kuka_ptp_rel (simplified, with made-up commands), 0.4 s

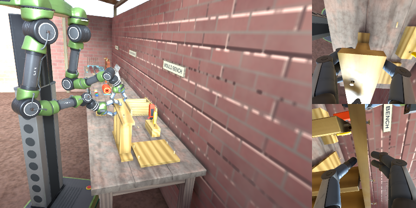R joints -59 -22 112 -35 -50 50, 407 76 269, 92 40 2, 0 -6 100, 33, tips 0 -26 145, 12 24 147, -12 24 146. L joints -14 -20 135 -23 -82 -147, 373 192 255, 0 0 -100, 92 39 0, 44, tips 0 30 143, 12 -31 145, -12 -31 145. Torso joints 749. Base. Camera 699 -1208 745, -3 95 -31, 100 6 8

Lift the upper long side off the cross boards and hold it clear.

R: GRIP(19.2)
R: SET_thumb({thumb_x 0.0, thumb_y 3.5, thumb_z 0.0})
R: SET_index({index_x 0.0, index_y -4.9, index_z 0.0})
R: SET_middle({middle_x 0.0, middle_y -4.1, middle_z 0.0})
L: GRIP(29.1)
